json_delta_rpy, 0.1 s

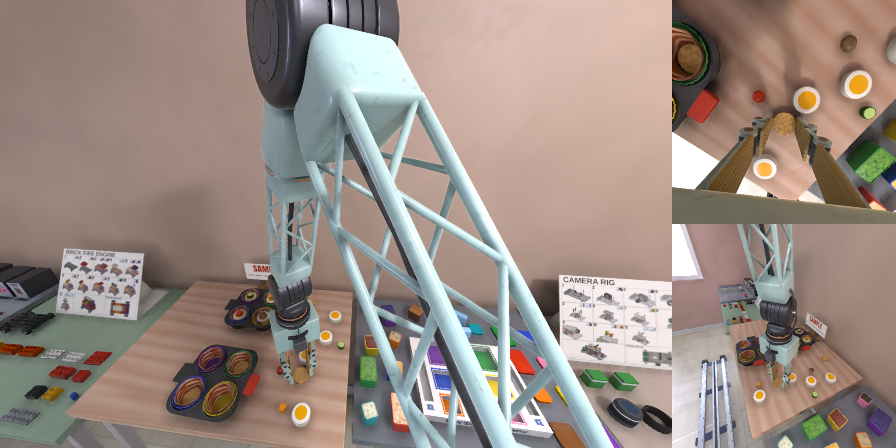R 484 381 884, 0 0 -100, 50 -86 0, 45. Base. Camera 71 221 1597, 89 11 -44, 12 -99 0

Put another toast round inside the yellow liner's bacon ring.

{"arm": {"position": {"x": -2.0, "y": 3.2, "z": 8.6}, "grip": 0.25}}
